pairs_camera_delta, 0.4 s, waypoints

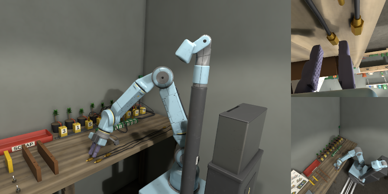R -250 278 847, -39 91 -15, 72 19 -67, 25. Base. Camera 510, 5 -97 -23

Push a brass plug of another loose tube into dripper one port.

position x=-9 y=+17 z=-1 rotation rx=+0.1 ry=-0.4 rz=+0.1 | base forward=+0 left=+0 turn_left=+0.0
